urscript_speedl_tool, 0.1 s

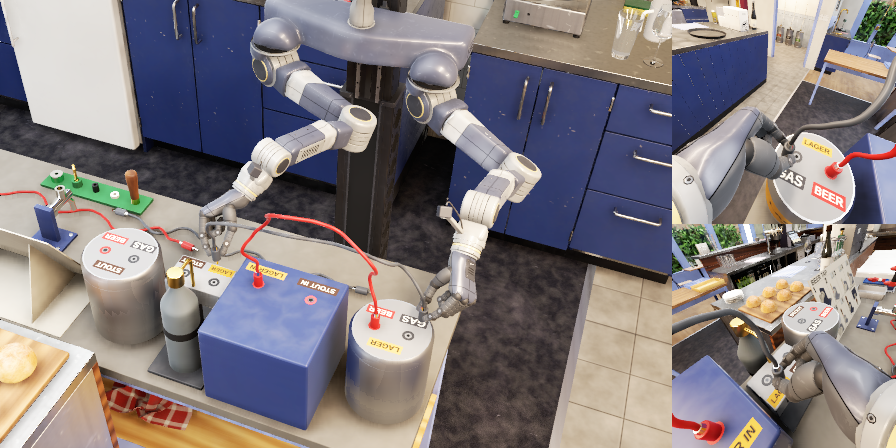R -218 1242 1280, 0 72 -69, -100 0 0, 4, tips 16 33 124, 16 60 125, 7 45 62, -10 43 56, -22 41 51. L 221 1218 1092, -66 72 -23, -34 0 94, 5, tips 15 -31 124, 16 -58 125, 7 -45 62, -10 -43 56, -22 -42 51. Base. Camera 1488, 2 67 74, 100 -3 0

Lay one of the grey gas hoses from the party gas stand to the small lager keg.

speedl(in_tool([0.048, 0.007, 0.055, 0.00, 0.00, 0.00]), a=5) # right
rq_move(255) # right
set_thumb([0.000, 0.000, 0.000]) # right
set_index([0.000, 0.000, 0.000]) # right
set_middle([0.000, 0.000, 0.000]) # right
set_ring([0.000, 0.000, 0.000]) # right
set_little([0.000, 0.000, 0.000]) # right
speedl(in_tool([0.037, -0.007, 0.053, 0.00, 0.00, 0.00]), a=5) # left
rq_move(255) # left
set_thumb([0.000, 0.000, 0.000]) # left
set_index([0.000, 0.000, 0.000]) # left
set_middle([0.000, 0.000, 0.000]) # left
set_ring([0.000, 0.000, 0.000]) # left
set_little([0.000, 0.000, 0.000]) # left
set_base([0.000, 0.000, 0.00])
